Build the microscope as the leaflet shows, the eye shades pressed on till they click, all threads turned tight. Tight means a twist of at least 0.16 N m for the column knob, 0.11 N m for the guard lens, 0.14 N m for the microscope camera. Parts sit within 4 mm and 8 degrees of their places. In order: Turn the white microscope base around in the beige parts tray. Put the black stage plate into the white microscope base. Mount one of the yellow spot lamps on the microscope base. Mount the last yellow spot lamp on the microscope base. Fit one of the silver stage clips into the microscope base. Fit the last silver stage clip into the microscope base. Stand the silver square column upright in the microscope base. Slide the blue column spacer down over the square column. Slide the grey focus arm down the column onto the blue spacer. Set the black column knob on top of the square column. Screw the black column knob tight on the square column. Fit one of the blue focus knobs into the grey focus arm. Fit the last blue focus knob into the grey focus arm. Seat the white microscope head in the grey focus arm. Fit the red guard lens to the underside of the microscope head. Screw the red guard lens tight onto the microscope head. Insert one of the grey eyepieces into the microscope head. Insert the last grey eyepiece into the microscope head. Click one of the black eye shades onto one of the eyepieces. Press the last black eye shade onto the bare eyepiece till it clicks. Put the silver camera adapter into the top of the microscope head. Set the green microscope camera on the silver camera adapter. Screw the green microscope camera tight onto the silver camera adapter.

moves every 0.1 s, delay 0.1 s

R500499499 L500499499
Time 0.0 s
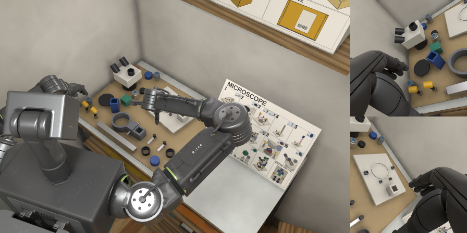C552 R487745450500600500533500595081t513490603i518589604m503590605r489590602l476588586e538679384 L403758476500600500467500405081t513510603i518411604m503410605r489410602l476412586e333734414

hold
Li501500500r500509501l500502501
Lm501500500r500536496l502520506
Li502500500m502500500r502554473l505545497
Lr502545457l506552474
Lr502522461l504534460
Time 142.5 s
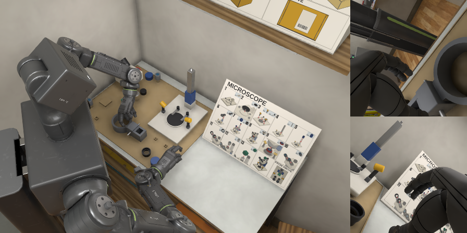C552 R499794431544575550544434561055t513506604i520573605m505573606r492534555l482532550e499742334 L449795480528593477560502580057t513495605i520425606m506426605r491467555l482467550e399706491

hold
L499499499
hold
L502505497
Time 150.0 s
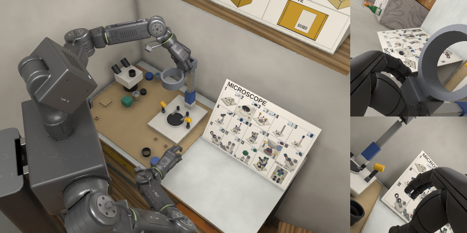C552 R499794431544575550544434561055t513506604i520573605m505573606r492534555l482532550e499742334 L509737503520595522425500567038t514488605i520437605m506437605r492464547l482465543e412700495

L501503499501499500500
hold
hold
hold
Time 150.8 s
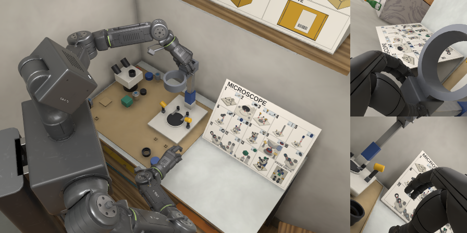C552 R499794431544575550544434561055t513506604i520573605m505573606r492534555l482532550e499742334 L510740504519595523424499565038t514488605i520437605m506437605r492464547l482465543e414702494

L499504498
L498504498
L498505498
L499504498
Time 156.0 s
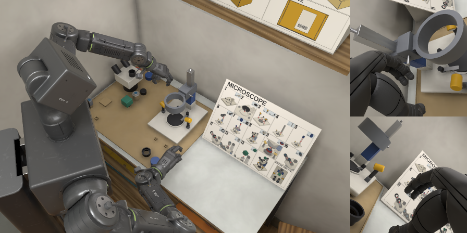C552 R499794431544575550544434561055t513506604i520573605m505573606r492534555l482532550e499742334 L483771514492598517400492499041t513487604i520433605m505434605r492466556l482467550e398693494

L470530526504462511500t500501500
L473532526506461513500
L477532526507460513500
L481532524509460514500
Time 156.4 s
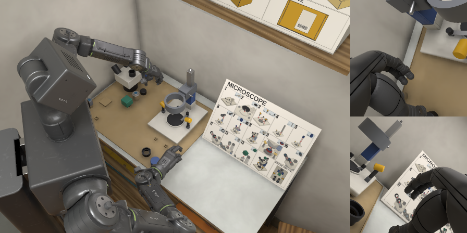C552 R499794431544575550544434561055t513506604i520573605m505573606r492534555l482532550e499742334 L473782524472595513412480456043t513489604i520433605m505433605r492466556l482467550e399698493

L484532523510461514500
L487531521512462514500
L490530520513462513500
L494529518515463512500
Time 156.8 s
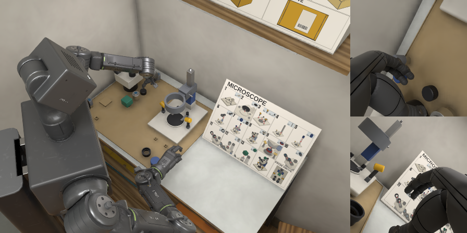C552 R499794431544575550544434561055t513506604i520573605m505573606r492534555l482532550e499742334 L466792532453588506445476420043t513489604i520433605m505433605r492466556l482467550e407714489

L498527516517466510500
L502523511517473508500
L504517507516481505500
L504509502510490503500
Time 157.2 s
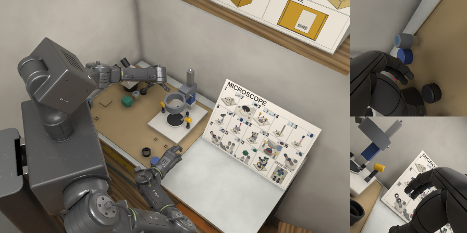C552 R499794431544575550544434561055t513506604i520573605m505573606r492534555l482532550e499742334 L465802538442582501482489402043t513489604i520433605m505433605r492466556l482467550e425727482

hold
L501500498502499501500
hold
hold
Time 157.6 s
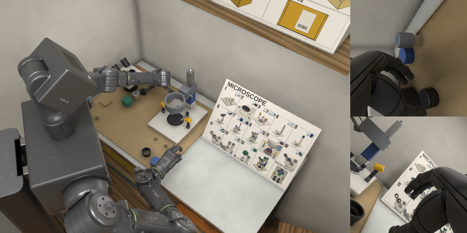C552 R499794431544575550544434561055t513506604i520573605m505573606r492534555l482532550e499742334 L466803539441580503488496401043t513489604i520433605m505433605r492466556l482467550e432730479

hold
hold
L498500498
L492508498500500499500
L487517498
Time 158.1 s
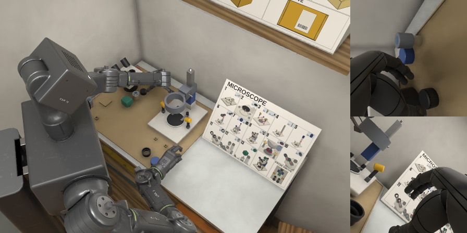C552 R499794431544575550544434561055t513506604i520573605m505573606r492534555l482532550e499742334 L466803539440580504488496401043t513489604i520433605m505433605r492466556l482467550e432730478

L485520498
L487517498
L491510499
hold
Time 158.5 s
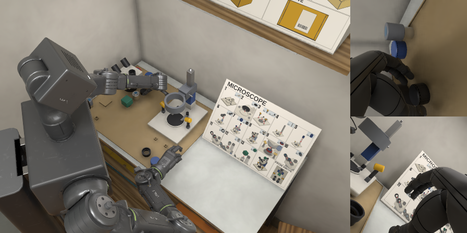C552 R499794431544575550544434561055t513506604i520573605m505573606r492534555l482532550e499742334 L462810539441581503488496401043t513489604i520433605m505433605r492466556l482467550e432732477

hold
Lt500497500i500503500m500502500
Lt500495500i500505500m500504500
Lt500495500i500505500
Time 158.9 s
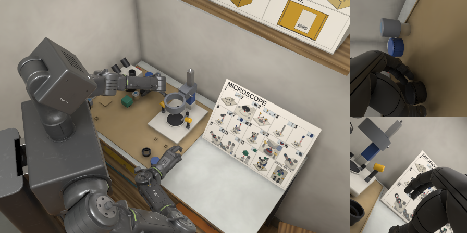C552 R499794431544575550544434561055t513506604i520573605m505573606r492534555l482532550e499742334 L461811539441581503488496401041t513488604i520434605m505434605r492466556l482467550e432732477

Lt500495500i500505500m500504500
Lt500496500i500505500m500504500
Lt500496500i500505500m500504500
Lt500496500i500505500m500504500
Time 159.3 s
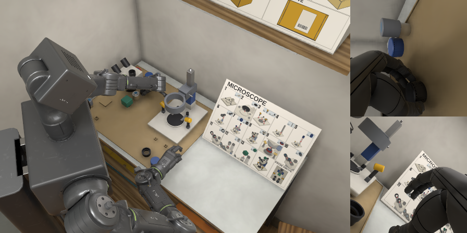C552 R499794431544575550544434561055t513506604i520573605m505573606r492534555l482532550e499742334 L461811539441581503488496401030t513482604i520440605m505439605r492466556l482467550e432732477

Lt500501500i500501500m500504501
Lm500504501
Lt500495499i500503499m500501499r500500499
Lt500488498i499506499m500502499r500500498l500500498
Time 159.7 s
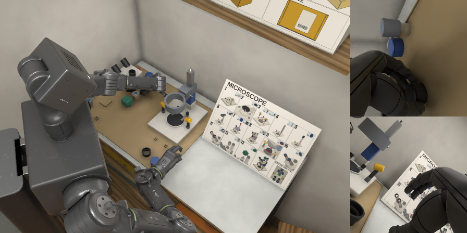C552 R499794431544575550544434561055t513506604i520573605m505573606r492534555l482532550e499742334 L461811539441581503488496401028t513483605i520442606m505443606r492466556l482467550e432732477

Lt501482496i499508498m500504497r500500497
Lt501484496m500506498l501500498
Li499509498m500507498r500500498l501500498
L500497498m500507498r500500498
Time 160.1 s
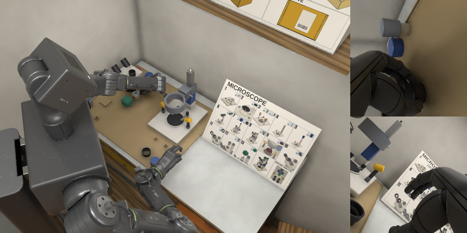C552 R499794431544575550544434561055t513506604i520573605m505573606r492534555l482532550e499742334 L461811539441581503488496401024t512480604i520443605m505442605r492466553l482467548e432732477

L502492498r500500498l500500498
L505485498r500500498l500500498
L511478498
L515476498t502486497r500500498l500500498
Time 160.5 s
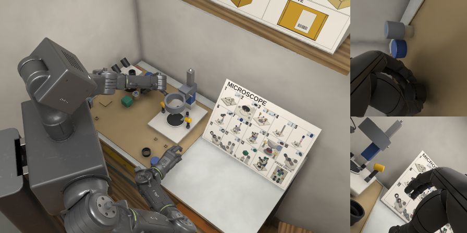C552 R499794431544575550544434561055t513506604i520573605m505573606r492534555l482532550e499742334 L462808539441581504488496401024t512479604i520443606m505442605r492466551l482467546e431732477

L513481498e505492505
hold
Lr500499498l500499499
hold
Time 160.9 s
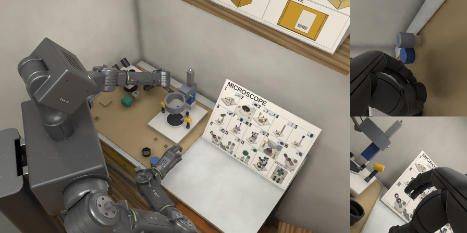C552 R499794431544575550544434561055t513506604i520573605m505573606r492534555l482532550e499742334 L466803539441581504488496401024t513480604i520443606m505442605r492466549l482467544e431729479

hold
L504483502500506497500
L509465505501512495500r499499499l500499499
L514445507502519492500
L516436505502524491500
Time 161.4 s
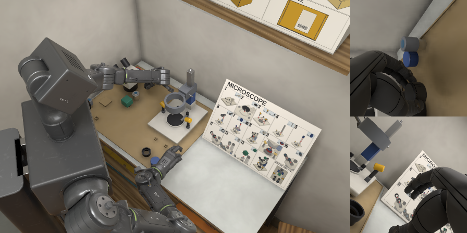C552 R499794431544575550544434561055t513506604i520573605m505573606r492534555l482532550e499742334 L468798540444582507483496402024t513480604i520443606m505442605r492465548l482466543e427727482

L519430502502527490500
L521429497503528491500
L524429492503529491500
L525431486503530492500
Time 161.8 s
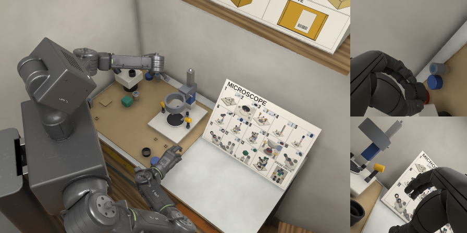C552 R499794431544575550544434561055t513506604i520573605m505573606r492534555l482532550e499742334 L475776542458587524455503411024t513480604i520443606m505442605r491465547l482465543e413715490

L528434480503530493500
L530437474503530494500
L534443468504530496500
L537450462503529497500
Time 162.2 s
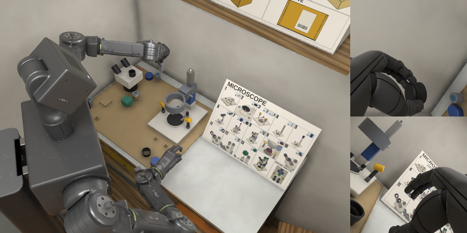C552 R499794431544575550544434561055t513506604i520573605m505573606r492534555l482532550e499742334 L485754537476589539427511432024t513480604i520443606m505442605r491465547l482465543e404700494

L543462458503525500500e514502502
L549473456501520503500e529522499
L554487459500513507500e549537495
L554499464499507509500
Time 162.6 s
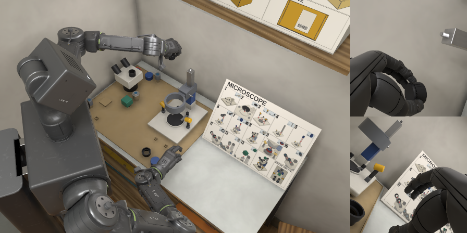C552 R499794431544575550544434561055t513506604i520573605m505573606r492534555l482532550e499742334 L499740524490587548410513458024t513480604i520443606m505442605r491465547l482465543e407699495

L548507473498501509500
L538509480498497508500
L522507488
hold
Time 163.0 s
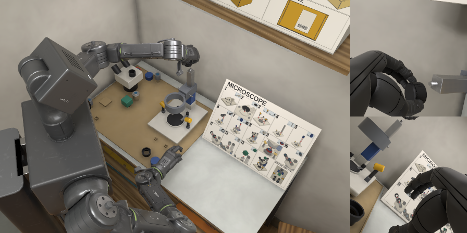C552 R500794431544575550544434561055t513506604i520573605m505573606r492534555l482532550e499742334 L516741514483587546408502462024t513480604i520443606m505442605r491465547l482465543e427711491

hold
L499499499500500500500
hold
hold
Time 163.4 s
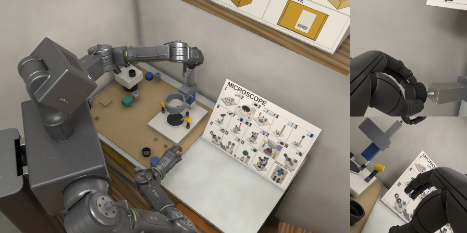C552 R499794431544575550544434561055t513506604i520573605m505573606r492534555l482532550e499742334 L518742512481587546408501460024t513480604i520443606m505442605r491465547l482465543e431713489

hold
L498500498
L496502498e498496502
L496504498e497495503
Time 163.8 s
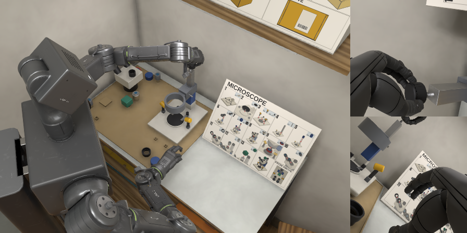C552 R499794431544575550544434561055t513506604i520573605m505573606r492534555l482532550e499742334 L519742512480587545408500460024t513480604i520443606m505442605r491465547l482465543e431713489

L497505498e499494503
L499506498e500496502
L500505498
L500505499
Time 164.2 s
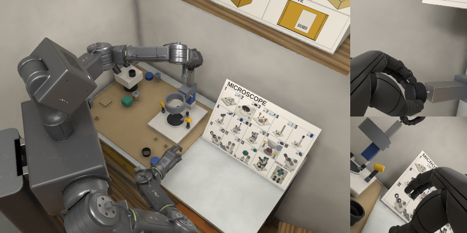C552 R499794431544575550544434561055t513506604i520573605m505573606r492534555l482532550e499742334 L518744512480587546408500460024t513480604i520443606m505442605r491465547l482465543e430711490

L499505499
L499504499
hold
hold
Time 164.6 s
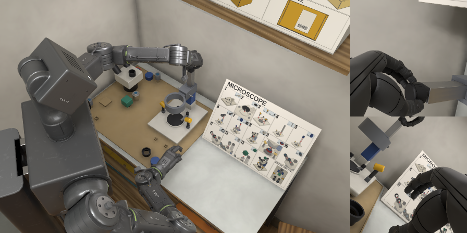C552 R499794431544575550544434561055t513506604i520573605m505573606r492534555l482532550e499742334 L518746512480587546408500460024t513480604i520443605m505442605r491465547l482465543e430711490

hold
hold
Lm499507497r500499500
L499500499
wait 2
L499500499501508500500
L498500499501516500500
L498500498500523500500
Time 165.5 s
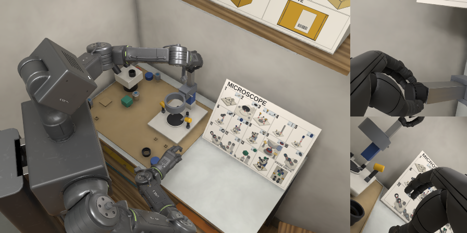C552 R499794431544575550544434561055t513506604i520573605m505573606r492534555l482532550e499742334 L518746512482587547407500464024t513480604i520444605m504443605r491464547l482465543e429711490

L497500499500524500500
L497500499500525500500
L497500499500523500500t502489497i499506498m500505498
L498500499500517500500t500496499i500502499m500502499
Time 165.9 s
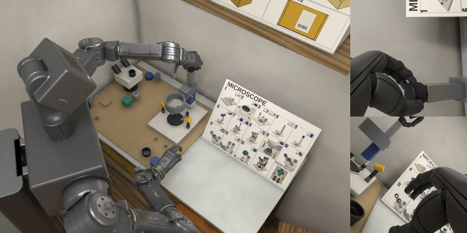C552 R499794431544575550544434561055t513506604i520573605m505573606r492534555l482532550e499742334 L518746512496587550400500492024t513480604i520444605m504443605r491464547l482465543e422708493

Lt500501500i500499500m500499500
Lt500501500i500499500m500499500
Lt500502500i500498500m500498500
Lt500502500i500498500m500497500
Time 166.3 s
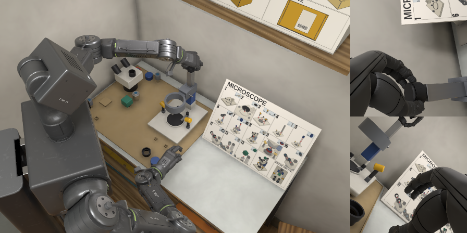C552 R499794431544575550544434561055t513506604i520573605m505573606r492534555l482532550e499742334 L518747512501587550400500503028t513482604i520442605m504441605r491464547l482465543e419705494

Lt500505500i500492500m500494500r500501501l500501501
Lt500506500m500494500r500500503l500500502
Lt500504500m501496500r500502505l500502504
Lm501498500r500501503l500501502
L499498498499500500500r500502503l501501504
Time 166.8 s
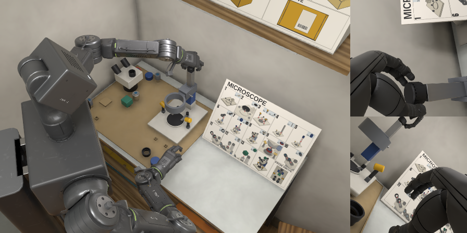C552 R499794431544575550544434561055t513506604i520573605m505573606r492534555l482532550e499742334 L517747512501587550400500503040t513487604i520434605m504435605r491465550l481466545e419705494

L499499499493500500500r500501503l501501503
L499498501486501500500r500501503l501501503
L499498503480501500500
L499498503476501500500r500500502l500500501
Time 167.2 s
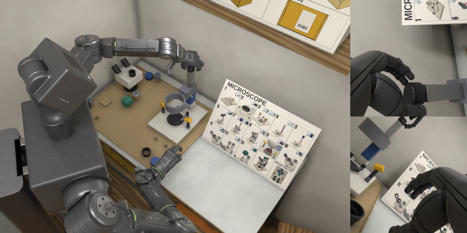C552 R499794431544575550544434561055t513506604i520573605m505573606r492534555l482532550e499742334 L517747512501590544400500503041t513488604i520434605m505434605r492467554l482467549e419705494

L499498503475501500500
L499498502475502500500
L499498502479502500500
L501498502483500500500
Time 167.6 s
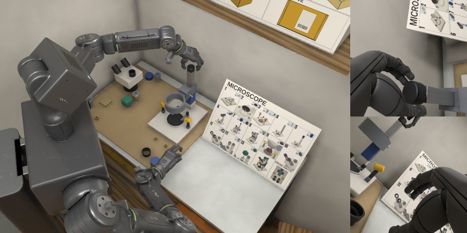C552 R499794431544575550544434561055t513506604i520573605m505573606r492534555l482532550e499742334 L517747513501599517400500505041t513488604i520434605m505434605r492467555l482467550e421704494

L508499508490492500500
L515499513495484500500
L519499515499478500500
L519499512500476499500
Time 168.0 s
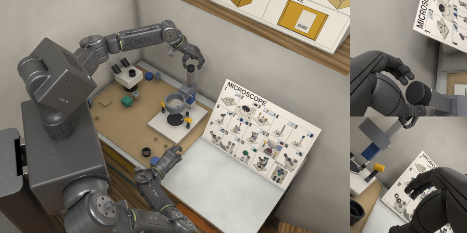C552 R499794431544575550544434561055t513506604i520573605m505573606r492534555l482532550e499742334 L520747515500600501400500498042t513488604i520434605m505434605r492467556l482467550e425706493

L517499506501476499500t500498500
L515499500501477499500
L512499491501483500500t502494500
L509499484501490500500t505494500
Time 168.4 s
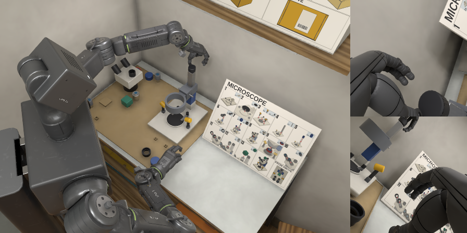C552 R499794431544575550544434561055t513506604i520573605m505573606r492534555l482532550e499742334 L525747519501600500404501471045t509491604i520434605m505434605r492467556l482467550e431707492

L502499480t508494501
L496499479t512498501
L488500482t512505502
L483501487t511511502
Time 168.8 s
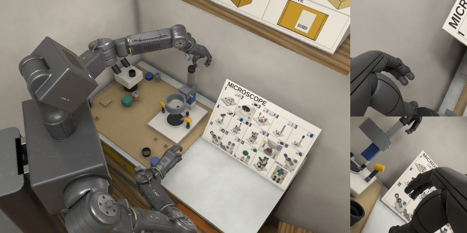C552 R500794432544575550544434561055t513506604i520573605m505573606r492534555l482532550e499742334 L528747515500600501407501463029t508476603i520434605m505434605r492467556l482467550e432707491

L480501496t506514502
L482500504t501509500
L487500511t498506500
L492500513t495504500
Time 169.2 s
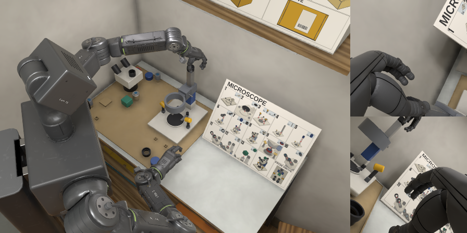C552 R499794431544575550544434561055t513506604i520573605m505573606r492534555l482532550e499742334 L522747512501600501407501462040t520487605i520434605m505434605r492467556l482467550e426707493

L496499510t493501500
Lt492499500
Lt492497499
Lt493495499
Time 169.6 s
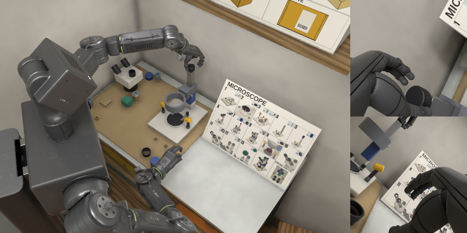C552 R499794431544575550544434561055t513506604i520573605m505573606r492534555l482532550e499742334 L520747516500600501407501462047t517493605i520434605m505434605r492467556l482467550e424706493

Lt494494499
L500499499t497494500
L502499502
L505499507t501496500
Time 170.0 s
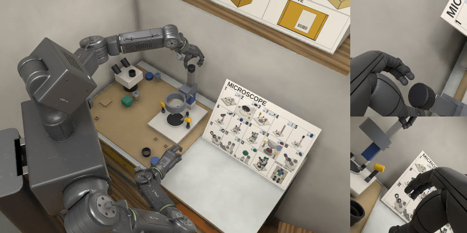C552 R499794431544575550544434561055t513506604i520573605m505573606r492534555l482532550e499742334 L520747517500600501407501462043t510489604i520434605m505434605r492467556l482467550e424706493

L510499508t502496500
L514499507
L516499500t503497500
L516498494
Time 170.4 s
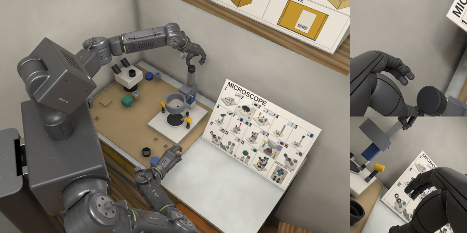C552 R499794431544575550544434561055t513506604i520573605m505573606r492534555l482532550e499742334 L523747519500600501407501463040t510487604i520434605m505434605r492467556l482467550e428707492

L512498487t504498500e511500498
L507498482
L501499480t507501501
L494500479t509505501
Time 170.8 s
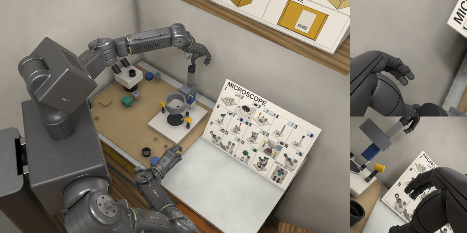C552 R499794432544575550544434561055t513506604i520573605m505573606r492534555l482532550e499742334 L527747517500600501407501463035t507481603i520434605m505434605r492467556l482467550e432707491

L487500483t509509502
L482501488t507514502
L480500498t502512501
L483500505t499508500
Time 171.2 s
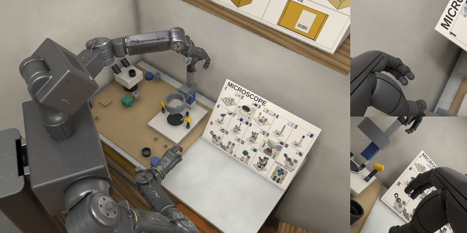C552 R500794431544575550544434561055t513506604i520573605m505573606r492534555l482532550e499742334 L525747512500600501407501463038t517484605i520434605m505434605r492467556l482467550e428707492

L488500511
L493499514t496502500
L500499515t495500500
L505498514t493498500
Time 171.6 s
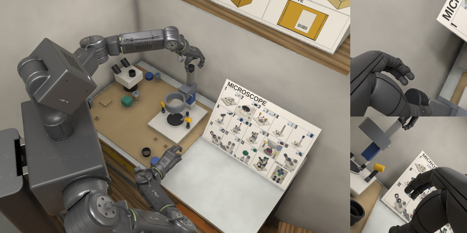C552 R499794431544575550544434561055t513506604i520573605m505573606r492534555l482532550e499742334 L520747515500600501407501462046t519493605i520434605m505434605r492467556l482467550e424706493

L511499510t494495499
L515499505t496494499
L517499498t498491499
L516499492t500491500
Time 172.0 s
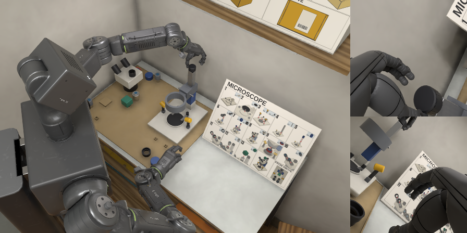C552 R499794431544575550544434561055t513506604i520573605m505573606r492534555l482532550e499742334 L523747519500600501407501463048t511495604i520434605m505434605r492467556l482467550e428706492

L512499486t503490500
L507499481t508490501
L500499478t512491501
L494500479t514495501
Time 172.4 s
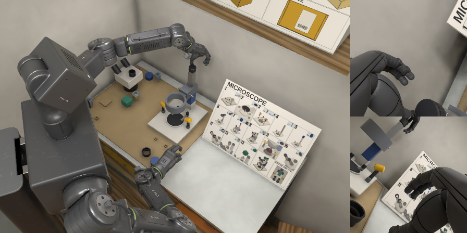C552 R499794432544575550544434561055t513506604i520573605m505573606r492534555l482532550e499742334 L527747517500600501407501463039t502486603i520434605m505434605r492467556l482467550e432707491

L487500483t514504502
L481501490t512512502
L479501500t507514502
L483500507t502511501
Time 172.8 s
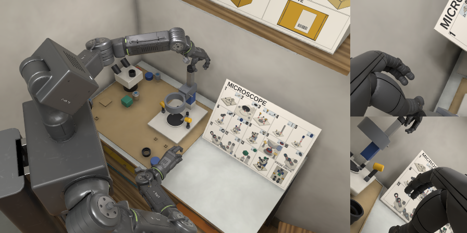C552 R500794431544575550544434560055t513506604i520573605m505573606r492534555l482532550e499742334 L525747512500600501407501463032t518479604i520434605m505434605r492467556l482467550e428707492

L490500507t498508501
L495499504t496506500
hold
Lt493502500
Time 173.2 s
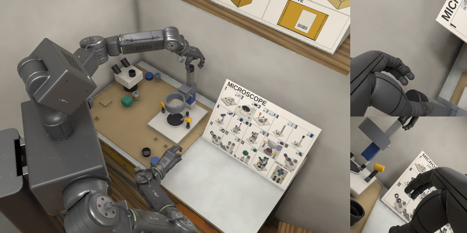C552 R499794431544575550544434561055t513506604i520573605m505573606r492534555l482532550e499742334 L520747514501600501407501462044t522490605i520434605m505434605r492467556l482467550e424706493

Lt492500500
Lt491498500
Lt494496500
Lt497495500
